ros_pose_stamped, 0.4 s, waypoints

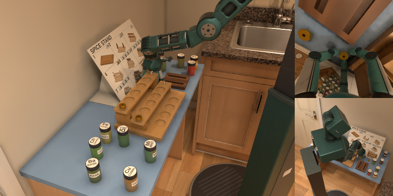R 447 272 15, 0 0 -100, -75 67 0, 34, tips 0 -25 152, 22 12 153, -22 13 152. Base. Camera -497 797 680, 73 -38 -57, -48 -88 -3
pose: {position: {x: 0.4469, y: 0.2716, z: 0.0155}, orientation: {x: 0.408, y: -0.913, z: 0.001, w: 0.000}}
gripper: {position: 0.0337}
thumb: {thumb_x: 0.0000, thumb_y: -0.0252, thumb_z: 0.1525}
index: {index_x: 0.0216, index_y: 0.0125, index_z: 0.1525}
middle: {middle_x: -0.0219, middle_y: 0.0127, middle_z: 0.1522}
base: {forward: 0.0000, left: 0.0000, turn_left: 0.000}

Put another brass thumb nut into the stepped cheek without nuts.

pose: {position: {x: 0.4468, y: 0.2716, z: 0.0147}, orientation: {x: 0.408, y: -0.913, z: 0.001, w: 0.000}}
gripper: {position: 0.0236}
thumb: {thumb_x: 0.0000, thumb_y: -0.0202, thumb_z: 0.1525}
index: {index_x: 0.0176, index_y: 0.0095, index_z: 0.1525}
middle: {middle_x: -0.0179, middle_y: 0.0107, middle_z: 0.1522}
base: {forward: 0.0004, left: 0.0000, turn_left: 0.001}
